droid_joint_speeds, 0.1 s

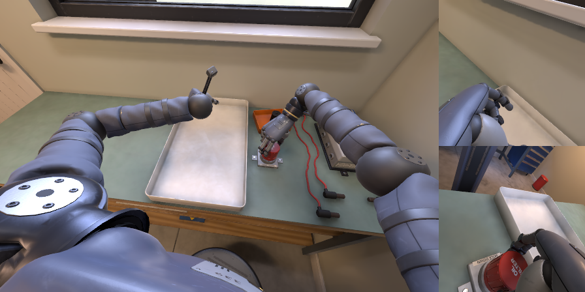R joints 79 -4 -86 31 115 -98 -113, 557 23 75, 0 0 -100, -86 52 0, 56, tips 15 11 125, 23 81 126, 7 81 126, -10 40 66, -21 39 59. L joints 55 56 -64 114 11 -88 150, 620 327 170, 77 -14 -62, -18 -98 0, 40, tips 15 -9 125, 15 -84 125, 6 -44 74, -10 -40 66, -21 -40 59. Torso joints 711. Base. Head 26 51. Camera 118 34 577, 56 28 -78, 44 -90 0

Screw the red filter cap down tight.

[-0.03, 0.34, 0.04, 0.56, 0.08, 0.42, 0.69, 0.59, -0.001, 0.020, 0.000, 0.012, 0.039, 0.000, 0.000, 0.039, -0.009, 0.000, 0.000, 0.000, 0.000, 0.000, 0.000, 0.01, -0.01, 0.00, 0.00, 0.00, -0.01, -0.01, 0.59, 0.000, 0.000, 0.000, 0.000, 0.000, 0.000, 0.000, 0.000, 0.000, 0.000, 0.000, 0.000, 0.000, 0.000, 0.000, -0.003, 0.000, 0.000, 0.00, 0.00, 0.00]
